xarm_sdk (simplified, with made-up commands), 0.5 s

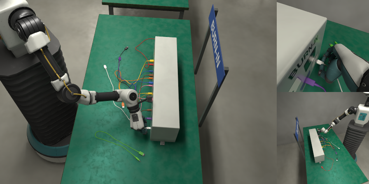R 280 -695 39, 34 -27 -90, -66 -75 -2, 2, tips 17 33 107, 19 55 109, 6 45 62, -10 43 56, -22 42 51. Base. Camera -206 -1154 1344, 38 43 -82, 77 -63 3
arm.set_servo_cartesian([279.9, -694.7, 39.1, -178.9, -25.7, -41.8])
arm.set_gripper_position(22)
arm.move_thumb(17.2, 32.9, 107.1)
arm.move_index(19.0, 55.3, 109.4)
arm.move_middle(6.3, 45.4, 62.4)
arm.move_ring(-10.3, 42.8, 55.6)
arm.move_little(-22.0, 42.0, 51.0)
base.move(0.0, 0.0, 0.0)

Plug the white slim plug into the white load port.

arm.set_servo_cartesian([282.0, -695.2, 39.3, -178.7, -24.7, -42.4])
arm.set_gripper_position(0)
arm.move_thumb(19.2, 49.9, 95.1)
arm.move_index(23.6, 34.4, 92.4)
arm.move_middle(6.3, 44.9, 62.6)
arm.move_ring(-10.5, 42.6, 55.8)
arm.move_little(-21.5, 41.9, 51.2)
